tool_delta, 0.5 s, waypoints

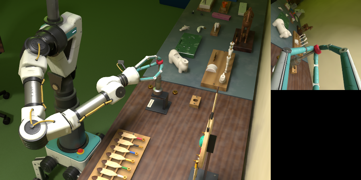R 114 824 1275, 79 -3 62, 52 -50 -69, 17, tips 0 -13 198, 14 9 199, -12 7 199. Base. Camera 1088, 0 61 79, 100 0 0

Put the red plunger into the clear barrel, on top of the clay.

R489494500500500500485t501512496i477487490m517493494 B500500500
